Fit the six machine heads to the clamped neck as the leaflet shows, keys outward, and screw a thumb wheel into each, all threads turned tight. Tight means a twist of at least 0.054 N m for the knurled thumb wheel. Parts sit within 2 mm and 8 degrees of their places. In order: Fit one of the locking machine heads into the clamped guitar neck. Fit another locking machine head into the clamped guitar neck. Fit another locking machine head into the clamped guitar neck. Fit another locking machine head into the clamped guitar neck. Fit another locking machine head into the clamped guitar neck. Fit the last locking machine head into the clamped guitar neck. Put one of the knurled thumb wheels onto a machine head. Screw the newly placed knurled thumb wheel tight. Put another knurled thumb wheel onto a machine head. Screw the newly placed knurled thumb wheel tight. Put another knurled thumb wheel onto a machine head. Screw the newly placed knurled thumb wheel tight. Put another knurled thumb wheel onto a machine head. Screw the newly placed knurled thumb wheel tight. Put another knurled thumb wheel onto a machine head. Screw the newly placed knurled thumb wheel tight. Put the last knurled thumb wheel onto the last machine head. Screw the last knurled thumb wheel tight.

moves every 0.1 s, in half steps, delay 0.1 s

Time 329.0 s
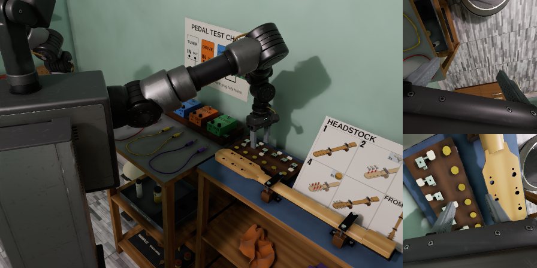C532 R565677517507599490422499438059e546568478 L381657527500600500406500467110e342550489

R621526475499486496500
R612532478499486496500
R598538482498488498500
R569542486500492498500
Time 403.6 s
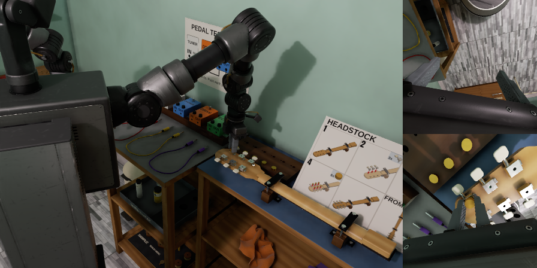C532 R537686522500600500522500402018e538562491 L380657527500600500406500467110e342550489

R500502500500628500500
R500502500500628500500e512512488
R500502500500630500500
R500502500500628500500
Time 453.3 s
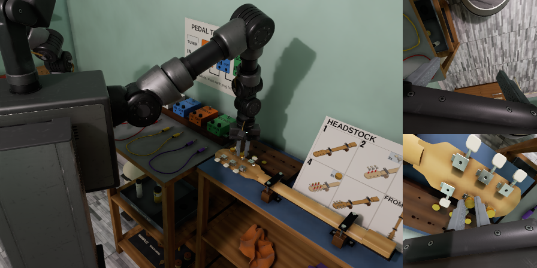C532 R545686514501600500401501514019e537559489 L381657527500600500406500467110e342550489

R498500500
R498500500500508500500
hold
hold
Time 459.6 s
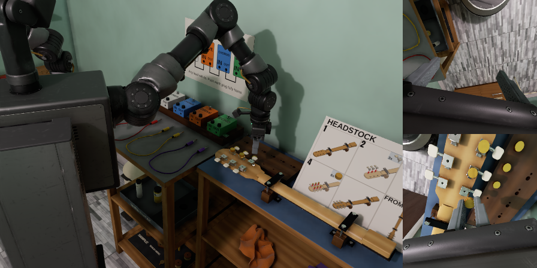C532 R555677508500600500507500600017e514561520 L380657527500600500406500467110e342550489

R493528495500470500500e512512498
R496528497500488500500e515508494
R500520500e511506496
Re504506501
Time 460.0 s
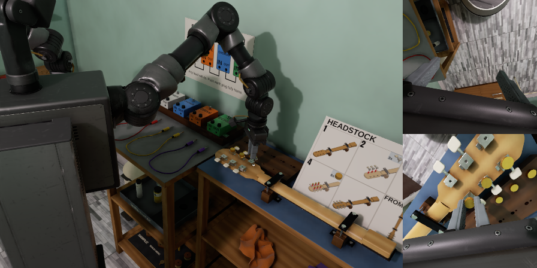C532 R553682506499600500480500598017e516564521 L381657527500600500406500467110e342550489

R500502498
hold
hold
hold
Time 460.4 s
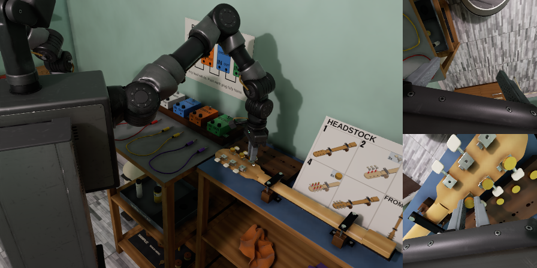C532 R553683506499600500479500598017e517565520 L380657527500600500406500467110e342550489

R498502500
R498504500
R500508500
R500510500
R500510500
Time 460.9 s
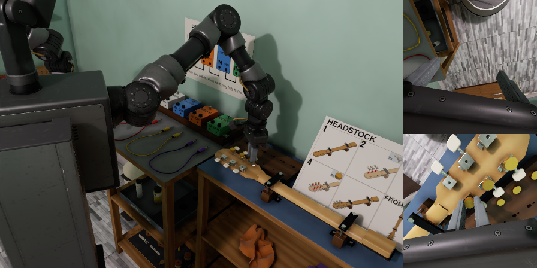C532 R553685506499600500479500598017e517565520 L380657527500600500406500467110e342550489

R500508500
hold
hold
hold
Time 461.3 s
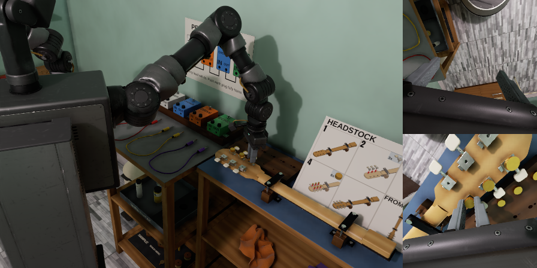C532 R553686506500600500479500598017e518566520 L380657527500600500406500467110e342550489

hold
R498502498498550500505
R498502498498600498500
R498502498500626498500e515484478
R498502498502628500500
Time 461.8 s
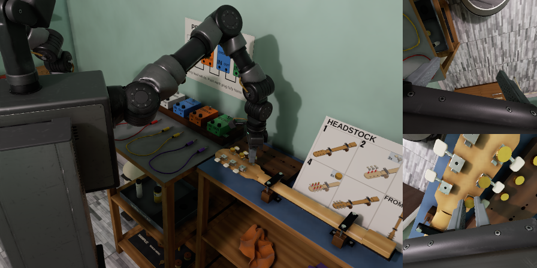C532 R553686506500600499511501599018e519565519 L380657527500600500406500467110e342550489

R498502498500628500500e515488478
R498502498500632500500
R498502498500630500500e515490478
R498502498500630500500
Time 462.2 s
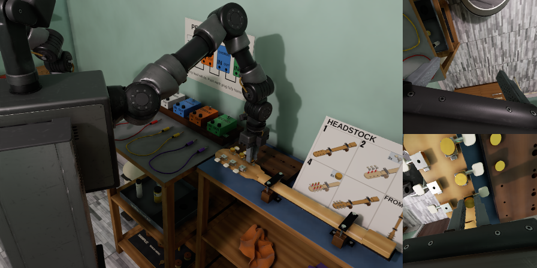C532 R553686506500600500584500554018e522562514 L381657527500600500406500467110e342550489

R498502498500630500500
R498502500500628500500e516492476
R498502500500630500500
R498502500500630500500e515496478
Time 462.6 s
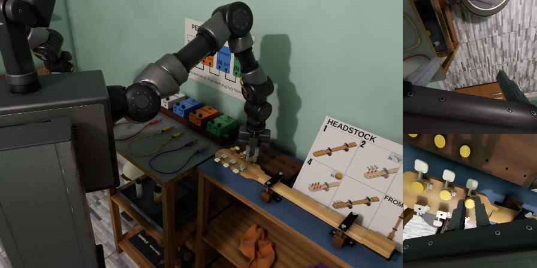C532 R553686506500600500595499468018e525559509 L380657527500600500406500467110e342550489

R498502500500630500500
R498504500500630500500
R498504500500630500500e516498476
R498504500500630500500
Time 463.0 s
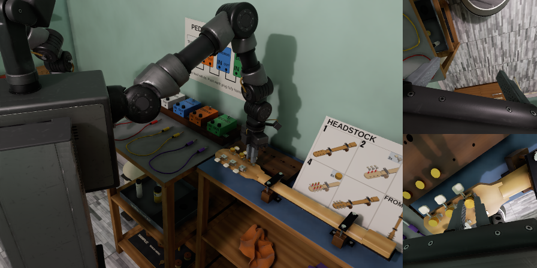C532 R553686506500600500534500406018e528558504 L380657527500600500406500467110e342550489

R498504500500628500500
R498504500500628500500e518502476
R498504500500630500500
R498504500500630502500e515502478
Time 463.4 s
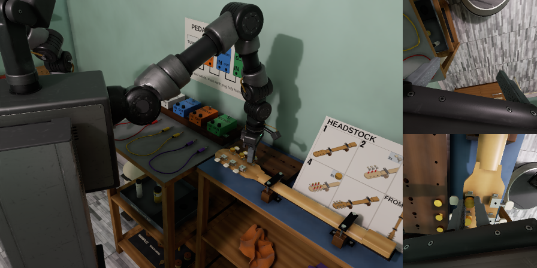C532 R553686506501600500448500415018e531557499 L380657527500600500406500467110e342550489

R498504500500630502500
R498504500500630500500
R498504500500630500500e518504474
R498504500502622500500
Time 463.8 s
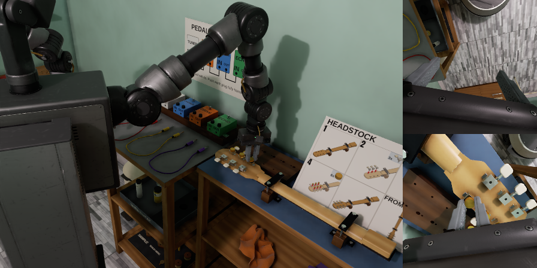C532 R553686506501600499401500488018e534557494 L380657527500600500406500467110e342550489

R498504500502580500500
R498504500500534502500
hold
hold
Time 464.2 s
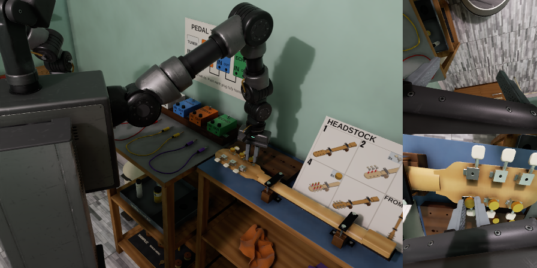C532 R553686506501600500410500544018e536557490 L380657527500600500406500467110e342550489

R498504500500500500510
hold
hold
hold
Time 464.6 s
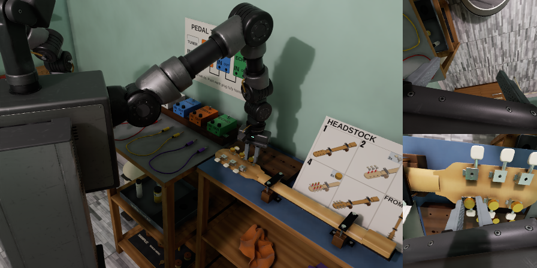C532 R553686506500600500410500544028e536557490 L380657527500600500406500467110e342550489

R500500500500492500500
R500498498500450500500e492498513
R500498498500404500500
R500498500500378500500
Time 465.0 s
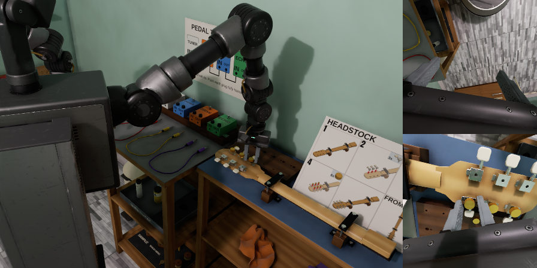C532 R553687506500600500403500524028e536557491 L381657527500600500406500467110e342550489

R500498502500372500500e484498526
R500500500500372500500
R500500500500372500500e484502528
R498500500500372502500
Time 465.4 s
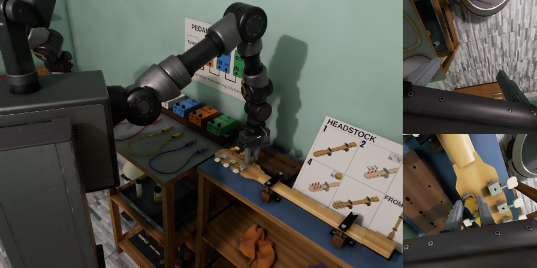C532 R553687506500600500420500440028e533557496 L381657527500600500406500467110e342550489

R500498500500372502500e482502528
R500498500500374500500
R500498498500370500500
R498500500500370500500e486508526
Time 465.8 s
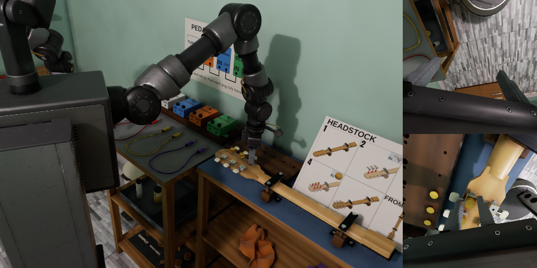C532 R553686506500600499496499400028e529558502 L381657527500600500406500467110e342550489

R500500500500370500500
R500500500502372500500e484508528
R500498500500372502500
R498498498500374502500
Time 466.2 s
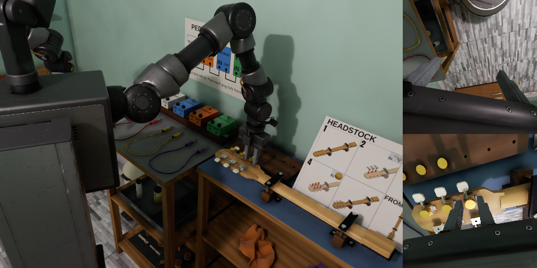C532 R553686506500600500576500435028e526559507 L381657527500600500406500467110e342550489

R500498500500372500500e484510524
R500500500500372500500
R500500500500372500500e484514526
R498500500500372502500
